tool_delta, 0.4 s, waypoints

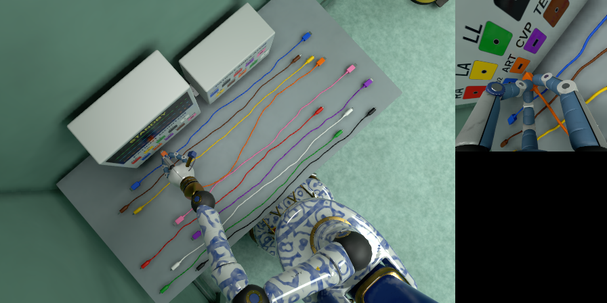R -215 1213 68, -55 60 58, 44 80 -41, 7, tips 0 -5 142, 13 3 146, -15 3 146. Base. Camera 1274, 0 100 8, 100 0 0

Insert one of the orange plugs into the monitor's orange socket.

R501494507499500501493t500507496i477491486m526492485 B500500500
